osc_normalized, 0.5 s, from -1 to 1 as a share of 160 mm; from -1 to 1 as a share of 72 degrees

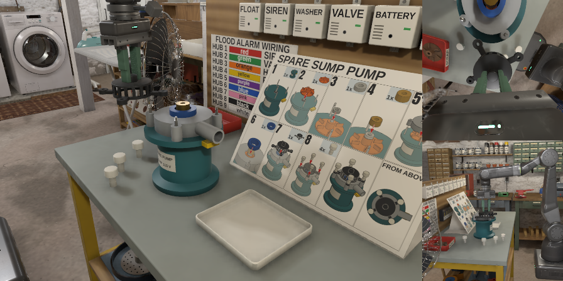R 479 10 226, 0 1 -100, -93 -37 0, 24. Base. Camera 156 -691 396, 57 72 -41, 78 -62 -1

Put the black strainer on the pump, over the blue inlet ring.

[0.233, -0.724, 0.129, 0.000, 0.000, 0.000, 0.99, 0.000, 0.000, 0.000]
